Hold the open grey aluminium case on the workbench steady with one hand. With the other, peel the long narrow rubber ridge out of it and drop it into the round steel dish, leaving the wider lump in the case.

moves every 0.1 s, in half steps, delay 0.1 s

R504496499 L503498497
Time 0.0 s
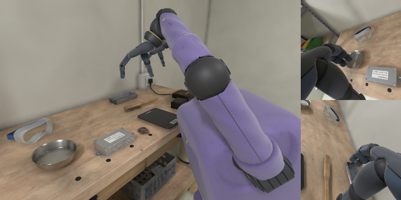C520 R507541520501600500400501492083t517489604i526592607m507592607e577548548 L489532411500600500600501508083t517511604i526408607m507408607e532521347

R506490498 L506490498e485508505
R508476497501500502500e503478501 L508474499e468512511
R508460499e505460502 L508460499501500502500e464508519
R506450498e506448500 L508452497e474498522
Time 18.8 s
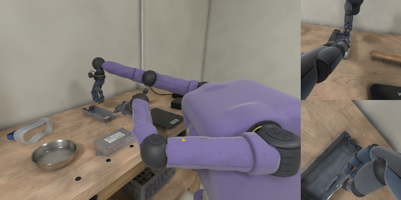C520 R432587493546583468432556547008t517529605i526552607m507552607e501557503 L478593465523572566596496471026t551412564i526371585m507371585e507573355

hold
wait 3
R506498500
hold
hold
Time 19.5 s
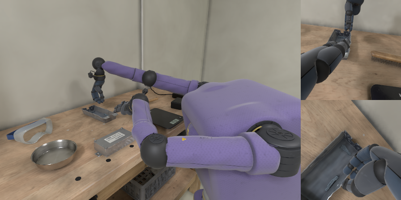C520 R432588493546583468432556547008t517528605i526552607m507552607e501557503 L478593465523572566596496471026t551412564i526371585m507371585e507573355

hold
R504502494 L501500497
R505508490 L500506500e501494502
R504516486 L497514503e500490506
R503524484 L496516506e501496508
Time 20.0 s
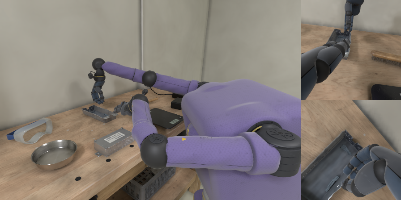C520 R432589492546583468432556547008t517528605i526552607m507552607e501559503 L477594465523572566596496471026t551412564i526371585m507371585e507572356

R503532484 L496520506e501506508
R504532486 L496522506
R506530492500498500500 L496520506
R505528496 L496516506
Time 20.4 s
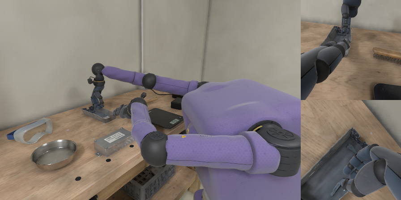C520 R431596490546583468432556547008t517528605i526552607m507552607e501562504 L476599466523572566596496471026t551412564i526371585m507371585e507573357

R506524500 L493512505
R506520500 L493508505
R506516498 L495504504
R506512498 L495504504
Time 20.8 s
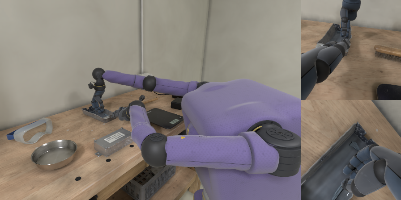C520 R432602490547583468432556547008t517528605i526552607m507552607e501566507 L474602468522572566596497471026t551412564i526371585m507371585e508575359

R504510499 L497504503
R504508499
R504506499 L500502500
Ri500501500m500501500
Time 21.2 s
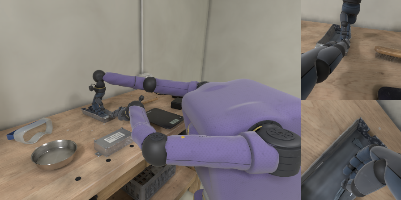C520 R432604490546583468432556547007t517528605i526551606m507551606e501567507 L473602469522571566596497471026t551412564i526370584m507370584e508575360

Rm500502501 Li500501501
R506504498m500503501
hold
Ri500503501m500504502 Li500501502
Rm500505502
R508502497i500504502
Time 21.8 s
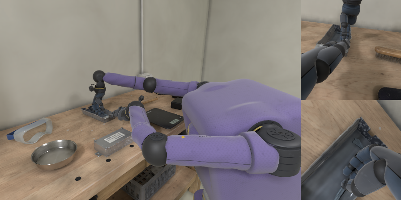C520 R432604490546583469431556547006t517528605i526550605m507550605e501568507 L473602469521571567596498471026t551412564i526370585m507370585e508575360

R509502497m500506502 L503502497499500496500i500501501
R512502498i500504502m500506502
R516502497m500506502 L502502499
R517502494499498498500i500502501
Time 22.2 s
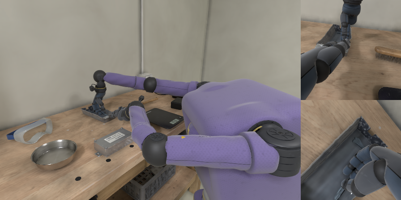C520 R433604489546583469431556547008t517528605i526552606m507552606e502568509 L473602469521571567596498472026t551412564i526370584m507370584e508575360

R519502493m500505502
R518502492i500499500
R518502490m500503502
R518502490
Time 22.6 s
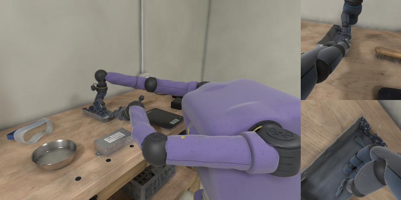C520 R434603489546583469431555546011t517528605i526555607m507555607e503568511 L473602469521571567596498472026t551412564i526371585m507371585e508575360

R515500488m500500501
R515500488m500498501 Li500500501
R515498488m500497500
Rm500495499 Lm500499499
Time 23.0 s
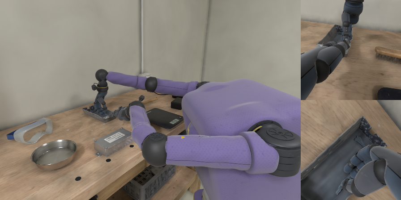C520 R435602489546583469431555547015t517528606i526558608m507558608e504569512 L473602469521571567596498473025t551412564i526371586m507371586e508575360

R511500488m500493499 Li500499500
Rm500492498 Li500499499m500498498
Rm500490498
Rm500489497
Rm500488497 Lm500498497
R511500488m500487496 Li500499498
Rm500486496 Li500501501m500500499
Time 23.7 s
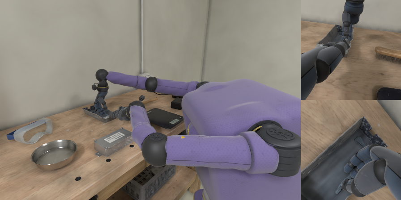C520 R436602489546583469431555547015t517528606i526558608m507558608e504569513 L473602469520571567596498473026t551412564i526371586m507371586e508575360

Rm500485495
R511498488m500484495 Li500500499m500499498
R506496494m500493498 Li500498498m500498498
R504494499m500501500 Lm500499499
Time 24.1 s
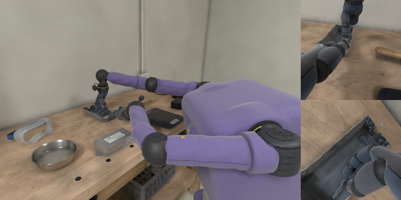C520 R437602487547583469431556546005t517528606i526548605m507548605e504569513 L473602469521571567596498472027t551412564i526370584m507370584e508575360

Rm500503501
Rm500503501 L503502497i500500499m500501502
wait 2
R501496497m500501500
hold
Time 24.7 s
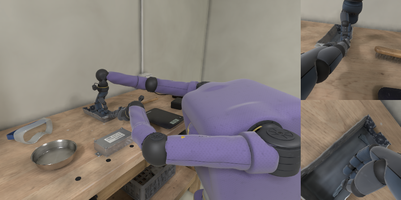C520 R437602487547583469431556546008t517528606i526552606m507552606e504569513 L473602469522571567596498471028t551412564i526369583m507369583e508575360

R502498499500502500500
R504502501500504500500 Lm500502502
R506506500500508500500
R508508497500510500500
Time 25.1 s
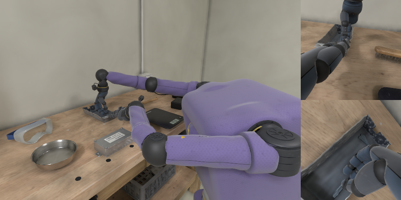C520 R437603487546582468433557547008t517528606i526552606m507552606e504569513 L473602469522571567596498471028t551412564i526369583m507369583e508575360

R513506494500508500500 Li500501500
R518504490500506500500e506502511 Li500501501
R521504486 Li500502502
R523502486m500501501
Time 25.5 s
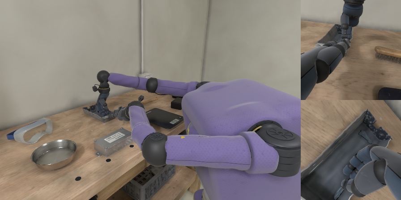C520 R438604486544583465435556551008t517528606i526552606m507552606e505570515 L473602469522571567596498471028t551412564i526369583m507369583e508575360

R521502486 Li500502502
R518502490m500502501 Li500502502
R514502491 Li500502502
Rm500502501 Li500503503
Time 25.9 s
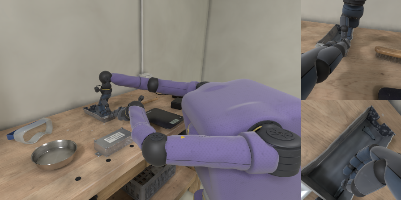C520 R441604484544583465435556551008t517528606i526552606m507552606e506571518 L473602469522571567596498471027t551412564i526370584m507370584e508575360

R508504493
hold
Li500503503m500501501
Lm500500501
Rm500502502
R506504494499498498500 Lm500501501
R505504490499496498500 Li500502503m500500501
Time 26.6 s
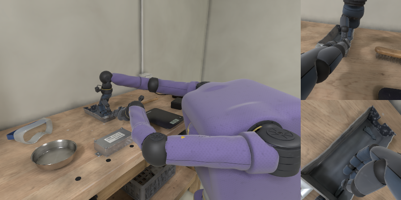C520 R442604484544583465435556551008t517528606i526552606m507552606e506571517 L473602469521571567596498472026t551412564i526370585m507370585e508575360

R502504487500492500500
R500504483500488500500
R499504479499484498500 Li500502502m500500499
R498504475499480498500m500503502 Li500501501
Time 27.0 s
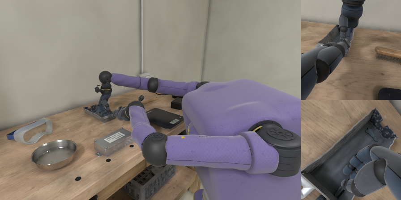C520 R441604483545583468432556548008t517528606i526552606m507552606e506570516 L473602469521571567596498472026t551412564i526370585m507370585e508575360

R497504473500476500500
R500504475498476501500 Lm500499499
R499502479497480499500
R499500484499484498500 Li500501501
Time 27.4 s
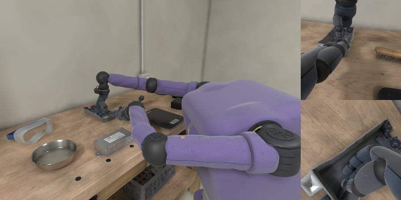C520 R439604479550583476425556536008t517528606i526552606m507552606e503570511 L473602469521571567596498472027t551412564i526370584m507370584e508576360

R499496490500488500500
R499492496501490502500t500501500i500499500m500501501
R501486502501488502500m500500501
R504484505501484504500i500498499m500499500
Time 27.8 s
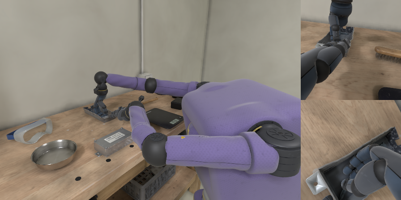C520 R438603478552583480422556530009t517528606i526553607m507553607e502569509 L473602469521571567596498472027t551412564i526369584m507369584e508576360

R506486506501478508500t500504499i500495498m500497499
R510488509501474510500t500508498i500493497m500496498 Li500502502
R511492509503474508500t500502499i500497499m500498499
R509494507503478508500t500506498i500495498m500498499 Lm500501500
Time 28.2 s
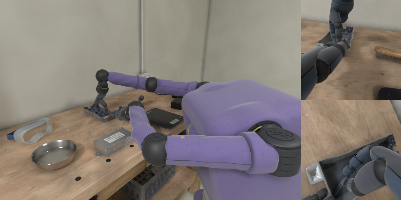C520 R439601480551586489416552517002t517532605i526550606m507550606e504569512 L473602469522571567596498471027t551412564i526369583m507369583e508575360

R508496504502484506500t500499500i500500501m500501500 Li500503502
R505496502501490504500t500505499i500496499m500499500 Li500504503m500502501
Rt501509497i500493497m500497499 Li500504504m500501501
R504498499500498500500t501512496i500491496 Li500504505m500501502
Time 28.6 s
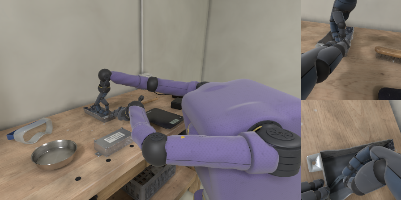C520 R440600481548588497413548507000t517535604i526548605m507548605e505569515 L473602469521571567596498472027t551412564i526370583m507370583e508575360

Rt500497501i500500501m500501501 Li500504504m500501503
Rt499493503i500503502m500503502 Li500504505m500501502
hold
Li500503503m500500501
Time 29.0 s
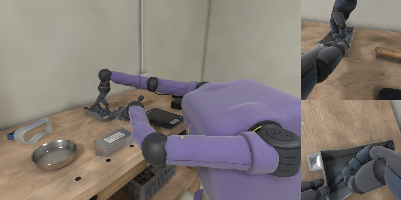C520 R440601481548588497413548506000t517536604i526547606m507547606e505569515 L472602469521571567596498472026t551412564i526371585m507371585e508575360

R499496498t500499500i500501500m500501500 Lm500500499
hold
hold
hold
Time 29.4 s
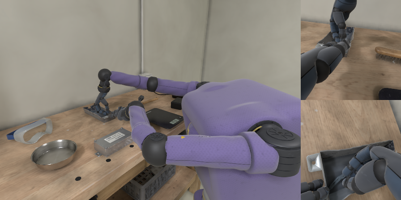C520 R440600481548588497413548506001t516532605i526549606m507549606e505569515 L473602469521571567596498472026t551412564i526370585m507370585e508575360

hold
R504498499500504500500
R504498499500508500500
R505500496500516500500
R509500495500522500500
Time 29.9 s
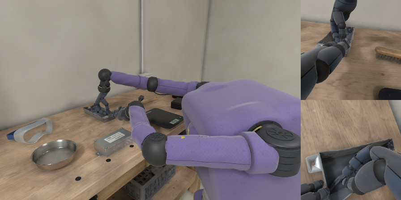C520 R440601481548588495413548510001t516532605i526549606m507549606e505569515 L473602469521571567596498472026t551412564i526370585m507370585e508575360

R511502494500524500500 Li500503502
R509504497500522500500e501500504
R508506497500518500500 Lm500500499
R506508498498512501500 Li500503503
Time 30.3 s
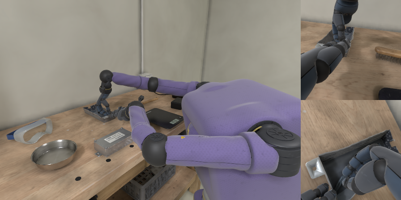C520 R441602480546588487416548525001t516532605i526549606m507549606e506570516 L473602469521571567596498472027t551412564i526370584m507370584e508576360

R503510497500502500500
R501508497500492500500
R500506500500486500500
R499506503500484500500
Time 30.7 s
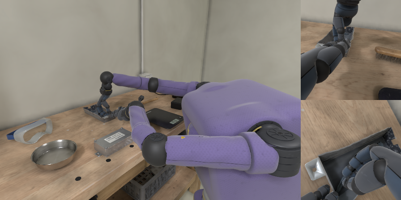C520 R441604480546588487415548523000t516532605i526547605m507547605e506571517 L473602469521571567596498472027t551412564i526370584m507370584e508576360

R496504506502484499500
R491504510502484499500i500504502
R487500511
R485498512501496502500
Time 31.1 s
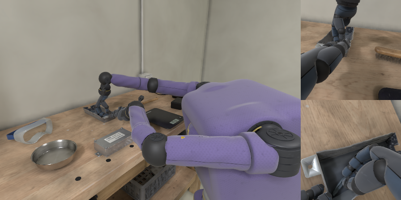C520 R439605482548588492414548514000t516532605i526547606m507547606e505570515 L473602469521571567596498472027t551412564i526370584m507370584e508576360

R482498515m500502501 Li500504503m500501500
R482498515500498500500
R485498512i500503501m500503501
R489498510 Li500504504m500500501
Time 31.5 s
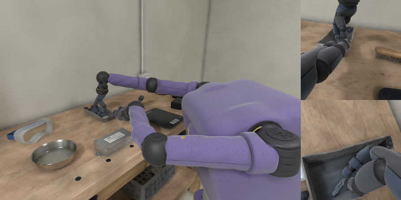C520 R435605485548588493413548513000t516532605i526548606m507548606e504570513 L473602469521571567596498472026t551412564i526371584m507371584e508576360

R492498507i500504501
R495498504m500503501 Li500504505
Ri500503501 Lm500501501
Ri500503502 Lm500500501
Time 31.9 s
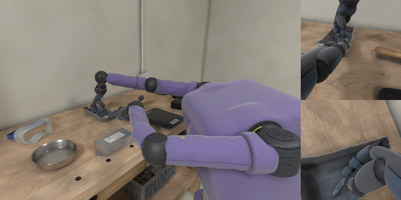C520 R434604487548588493413548513001t516532605i526549606m507549606e503569511 L473602469521571567596498472026t551412564i526371585m507371585e508576360

Li500503504
Li500504504
Rm500502501 Li500503504
R500498500500504500500 Li500503503m500499499
R499496503500508500500m500502501
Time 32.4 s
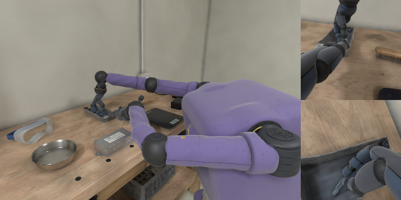C520 R433604487548588493413548514001t516532605i526549607m507549607e503569511 L473602469521571567596498472026t551412564i526370585m507370585e508576360

R495492504500510500500 Li500502502
R494488506501512502500 Lm500499498
R494482506501510502500 Li500503503m500499499
R494482506500508500500
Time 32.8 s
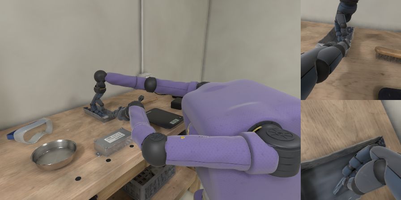C520 R432603488547588490414548520003t516532605i526551608m507551608e503568510 L473602469521571567596498472027t551412564i526370584m507370584e508576360

R495484504i500500499m500499499 Li500503503
R497488503i500499499m500498499
R501492502i500498499
Li500504503
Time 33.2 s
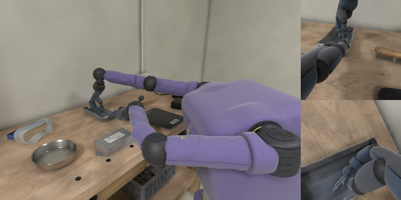C520 R430600489547588488415548523003t516532605i526550607m507550607e502566508 L473602469521571567596498472027t551412564i526370584m507370584e508576360

hold
Li500504504m500501500
Rt500499500
R506498498501502504500 Li500504504
R507498495503506508500t500497500i500502500m500502500 Li500505505
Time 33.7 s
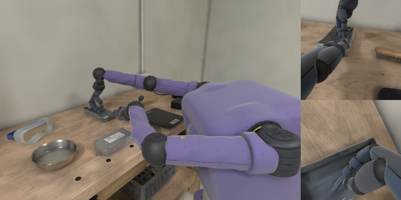C520 R430600489546588488415548523002t516532605i526549607m507549607e502566508 L473602469521571567596498472026t551412564i526370584m507370584e508576360

R509498495505510513500 Lm500500501
R511498494508514516500t500495500i500505500m500505500 Li500504504
R513500494510518522500
R514502493510520524500t500495500i500505500m500505500e518506534 Li500505505
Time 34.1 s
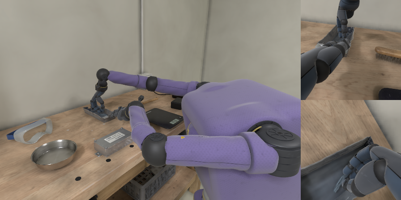C520 R431601488533594490413534535010t516527605i526553607m507553607e505569516 L472602469521571567596498472026t551412564i526371585m507371585e508576360

R516502492511522526500i500504500m500504500 Li500504504
R514500491511522526500t501495500i500505500m500505500
R514502491511520526500
R514502491510518524500t500495500i500504500m500504500 Li500503504
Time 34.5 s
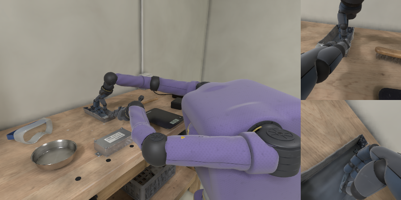C520 R433602487512599495415513551020t517523605i526558607m507558607e509570522 L472602469521571567596498472026t551412564i526371585m507371585e508576360

R513506494508516518500t500497500 Lm500499500
R509508495507514514500
R505510496505508509500 Li500502503m500499499
R505510496501504504500t500502500i500499500m500499500
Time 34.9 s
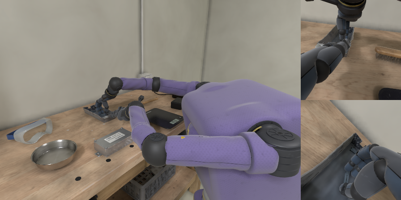C520 R434604486500600500419500559025t517520605i526560607m507560607e510571523 L473602469521571567596498472026t551412564i526370585m507370585e508576360

R504514499t500505499i500496499m500498499 Li500503503
R503514501t501509498i500494498m500497499
R502508499t501508499
R504508499i500496499 Li500503503m500499499
